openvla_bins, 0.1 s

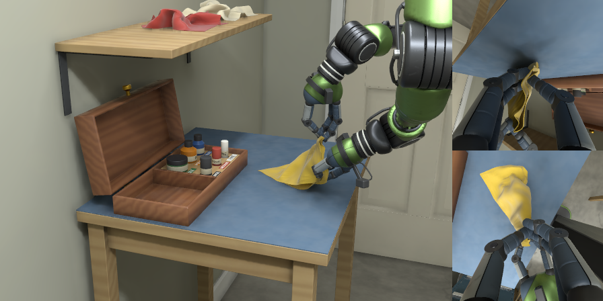R 226 -42 1372, 3 85 53, 98 -12 14, 0, tips 0 0 143, 12 -1 146, -12 8 148. L 230 54 1349, -33 41 85, -89 15 -42, 0, tips 0 7 146, 12 -5 147, -12 -6 147. Base. Camera 559, 0 -94 -33

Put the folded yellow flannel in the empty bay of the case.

127 127 128 126 129 128 0 128 128 128 128 128 128 128 128 128 127 126 127 126 129 127 0 128 128 128 128 128 128 128 128 128 128 128 128
